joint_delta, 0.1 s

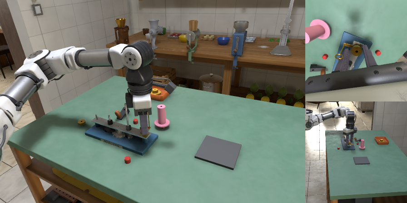R joints -21 99 76 118 75 98 -34, 561 -259 71, 0 0 -100, -91 -42 0, 35. Torso joints 568. Base. Camera 51 -495 458, 82 33 -47, 34 -94 -6

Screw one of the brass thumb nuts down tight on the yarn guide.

R500501501501499498488505 B500500500
